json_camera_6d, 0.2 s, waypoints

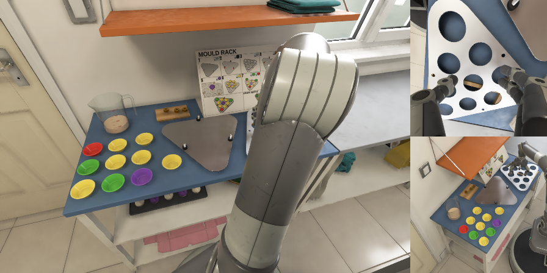R 269 -43 759, 0 72 69, -51 -59 63, 90, tips 0 -58 176, 30 54 178, 0 55 178, -30 119 161. Base. Head -31 42. Camera 1299, 0 -74 -67
{"arm": {"position": [0.269, -0.043, 0.759], "rotation": [-0.862, 0.352, -0.364, -0.506, -0.593, 0.626], "gripper": 0.090, "thumb": [0.000, -0.058, 0.176], "index": [0.030, 0.054, 0.178], "middle": [0.000, 0.055, 0.178], "ring": [-0.030, 0.119, 0.161]}, "base": [0.000, 0.000, 0.000], "head": [-0.542, 0.737]}

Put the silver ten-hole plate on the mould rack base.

{"arm": {"position": [0.269, -0.043, 0.759], "rotation": [-0.863, 0.348, -0.367, -0.506, -0.596, 0.624], "gripper": 0.091, "thumb": [0.000, -0.058, 0.176], "index": [0.030, 0.055, 0.178], "middle": [0.000, 0.056, 0.178], "ring": [-0.030, 0.125, 0.156]}, "base": [0.000, 0.000, 0.000], "head": [-0.540, 0.737]}
